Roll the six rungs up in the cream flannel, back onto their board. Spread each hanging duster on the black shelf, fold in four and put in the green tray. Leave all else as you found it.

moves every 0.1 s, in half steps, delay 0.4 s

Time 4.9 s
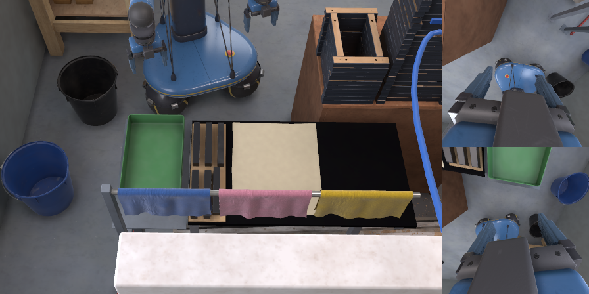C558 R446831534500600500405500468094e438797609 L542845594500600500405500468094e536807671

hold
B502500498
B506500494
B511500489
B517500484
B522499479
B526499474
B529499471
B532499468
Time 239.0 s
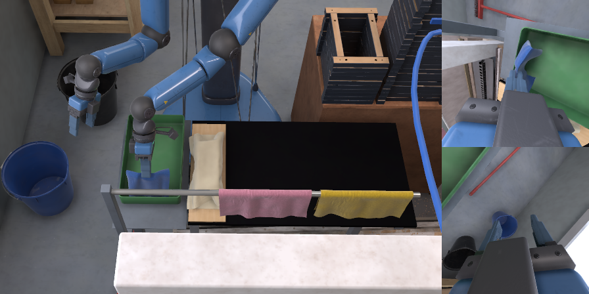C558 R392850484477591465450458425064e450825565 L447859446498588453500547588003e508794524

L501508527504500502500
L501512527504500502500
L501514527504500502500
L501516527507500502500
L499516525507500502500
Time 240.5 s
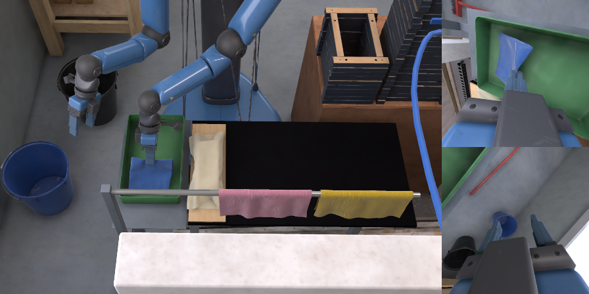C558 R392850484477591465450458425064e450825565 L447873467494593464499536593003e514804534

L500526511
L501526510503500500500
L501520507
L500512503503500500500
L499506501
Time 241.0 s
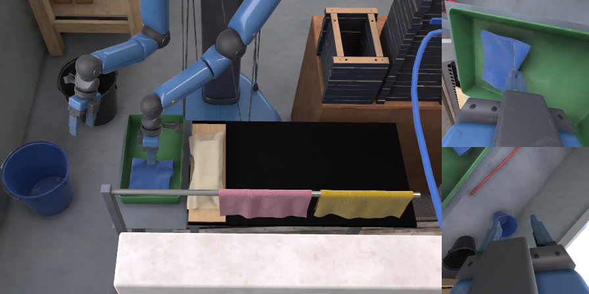C558 R392850484477591465450458425064e450825565 L447882471493595469499531595003e513804534

hold
L501502501
hold
hold
L504494499
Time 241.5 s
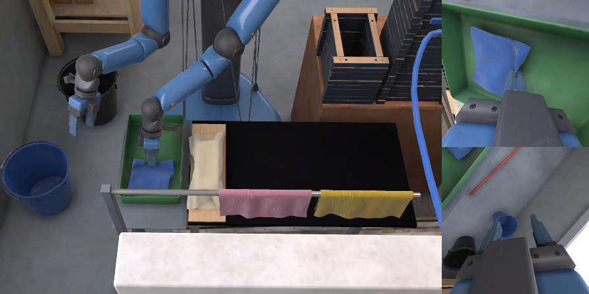C558 R392850484477591465450458425064e450825565 L447886472493595470499530596003e512802533

L506482497499500499500
L504468493497500500500
L504456493494500500500
L505448490494500500500
L503444489494500500500
L503446486492500500500
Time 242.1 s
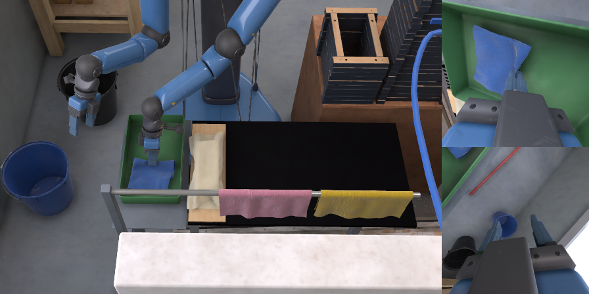C558 R392850484477591465450458425064e450825565 L447884472493595470499530595003e513804534

L502448484492500500500
L501448480492500500500
L501446475490500498500
L501446469489502500500
L500448465489502500500
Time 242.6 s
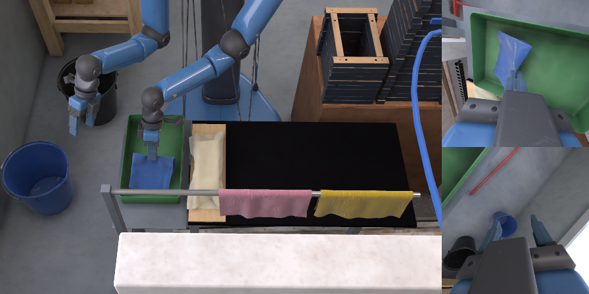C558 R392850484477591465450458425064e450825565 L448871469493593464498536593003e517807537

L500452462487500501500
L500454459487502501500
L498456455486502500500
L499458449483502500500
L500462445483502500500
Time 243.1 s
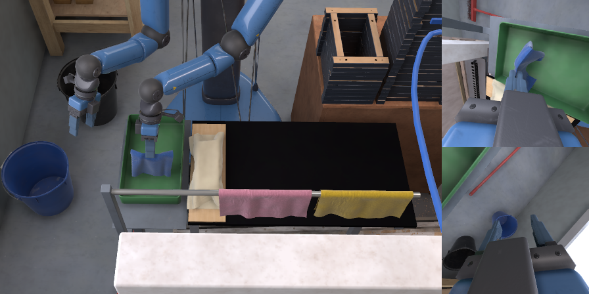C558 R392850484477591465450458425064e450825565 L448856462493589456499544590003e517807536

L500468445484502501500
L499480446486502502500
L499490446486502502500
L500496448487502501500
L500498448489504500500
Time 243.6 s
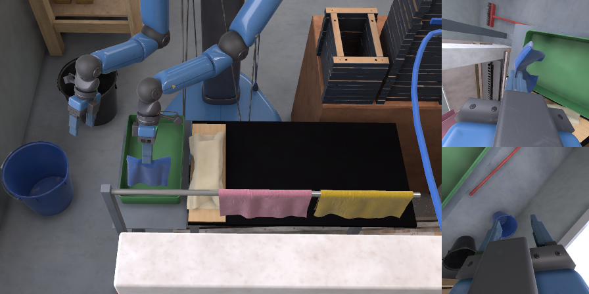C558 R392850484477591465450458425064e450825565 L448845450492583445500555584003e515804531

L500502450489504500500
L500504456490502501500
L501508469493502501500
L499512479496502501500
L500526486497502500500
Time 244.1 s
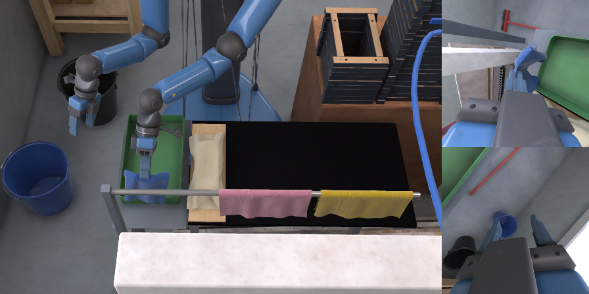C558 R392850484477591465450458425064e450825565 L448842434490575435502566575003e513799526

L500536489497502500500
L499534493
L500526497499502501500
L501514499
hold
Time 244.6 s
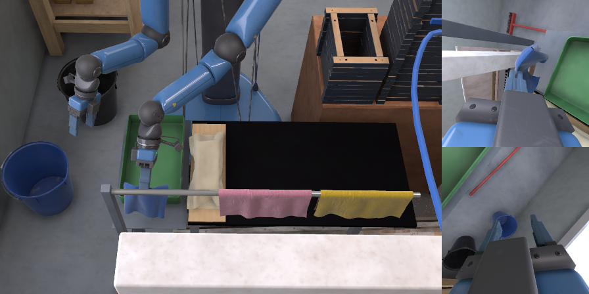C558 R392850484477591465450458425064e450825565 L448846425488571431503570572003e512795521

hold
hold
hold
hold
hold
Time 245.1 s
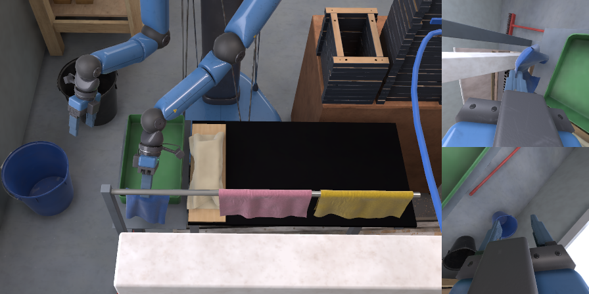C558 R392850484477591465450458425064e450825565 L448852424487570430503571571003e511793520

hold
hold
hold
hold
hold
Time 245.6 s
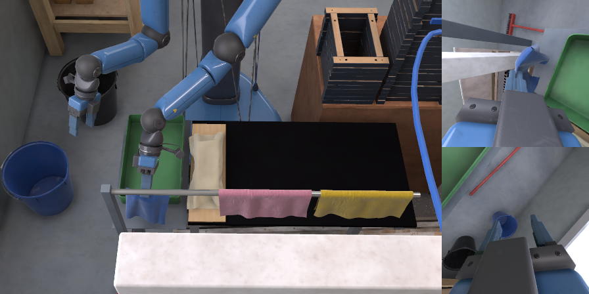C558 R392850484477591465450458425064e450825565 L448852424487570430503571571003e511793520

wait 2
L500500500
L501506501
L501510504
L503518506
L504524507
L504524510
L504522513
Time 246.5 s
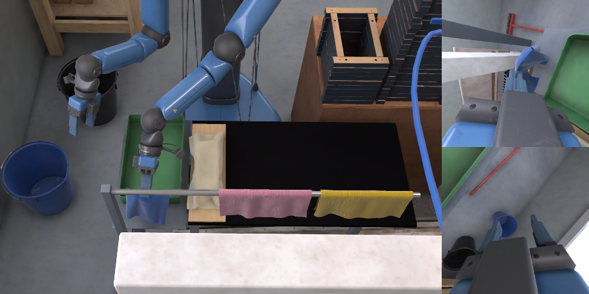C558 R392850484477591465450458425064e450825565 L448852424487570430503571571003e511793520

L501520516
L501518518503498500500
L499514523504498499500
L499514528507498499500
L499514531507496499500
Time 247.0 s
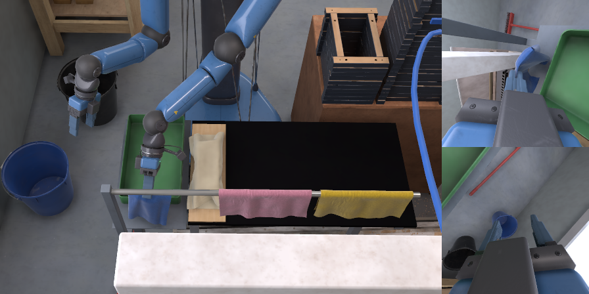C558 R392850484477591465450458425064e450825565 L449858426487570430503571571003e512794521

L499514531507496499500
L498514530508498500500
L498514530508498500500
L498514532510498499500
L496514534510498499500
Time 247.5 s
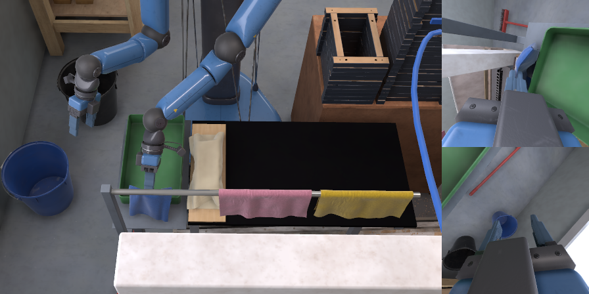C558 R392850484477591465450458425064e450825565 L449863433489574433502567574003e512797524

L495514532510498499500
L498516532513498499500
L498516532513500499500
L498514532511500500500
L496514534511498500500
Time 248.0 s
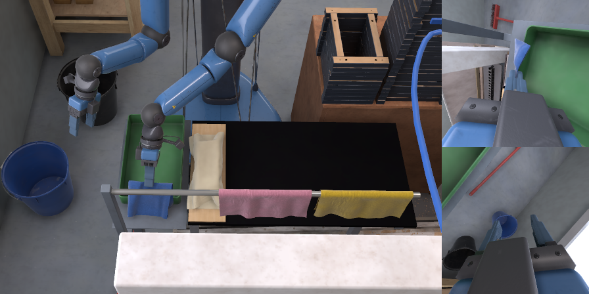C558 R392850484477591465450458425064e450825565 L448867442490579440501561580003e512799527

L498514535510496499500
L499514534510498499500
L498514532511498500500
L496512531511498500500
L499514531510500499500
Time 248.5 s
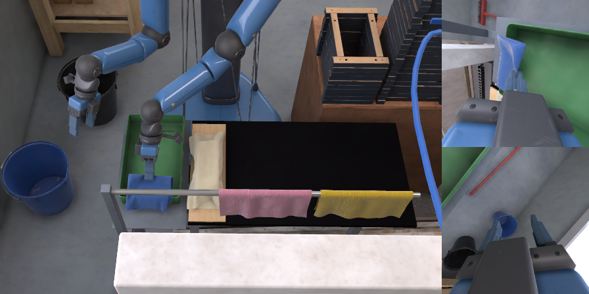C558 R392850484477591465450458425064e450825565 L447871451492585449500551586003e512801530

L501514530510500499500
L499514528510500499500
L499514525508500500500
L501516524508500500500
L499516523508500500500
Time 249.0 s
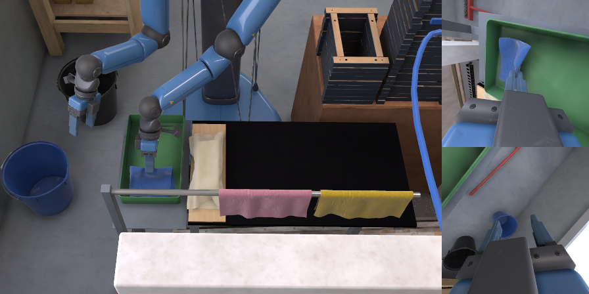C558 R392850484477591465450458425064e450825565 L447875460493590457499543590003e512802532

L501516521507502502500
L501518518506502500500
L500520517506500500500
L500520517506500500500
L502522514506500500500
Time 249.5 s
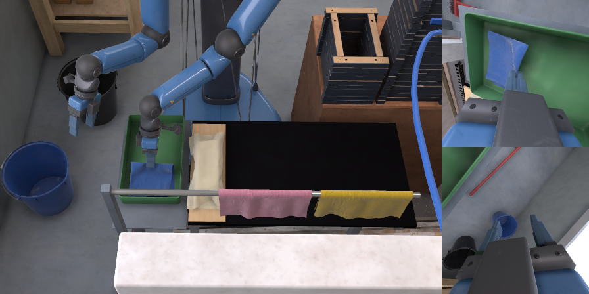C558 R392850484477591465450458425064e450825565 L447879467493593464498536593003e513803533

L501518510506500500500
L500512506
hold
hold
L501502501
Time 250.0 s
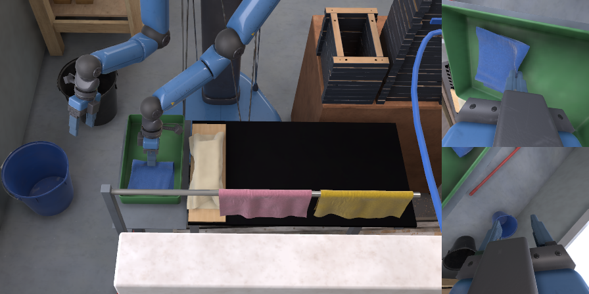C558 R392850484477591465450458425064e450825565 L447885472493595469499531595003e512803534

L501502501
L501502501500500500510
L501502501501500499505
L500500503501500499509
L501500504
L503500506503500500515
